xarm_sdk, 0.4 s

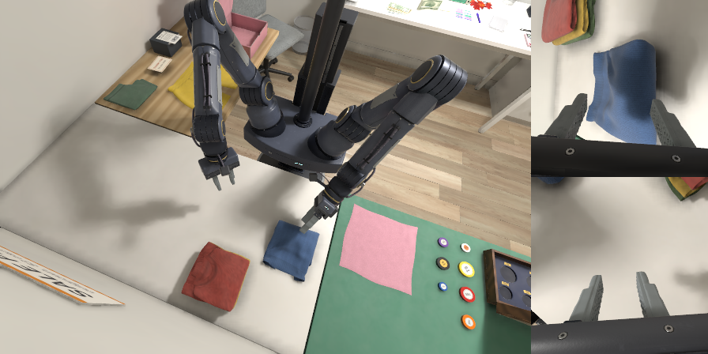R 467 -132 149, 15 19 -97, 79 -61 0, 38. L 466 161 86, 67 -32 -67, -71 -2 -71, 72. Base. Camera 770 96 864, -47 -14 -87, -39 92 6
right.set_servo_cartesian([466.6, -132.2, 149.4, -180.0, -14.2, 52.1])
right.set_gripper_position(294)
left.set_servo_cartesian([466.0, 160.6, 85.8, -133.4, -14.1, -102.6])
left.set_gripper_position(560)
base.move(0.0, 0.0, 0.0)

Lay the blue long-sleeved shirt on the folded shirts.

left.set_servo_cartesian([466.2, 155.0, 79.4, -133.4, -14.1, -102.5])
base.move(0.1, 0.0, 0.0)
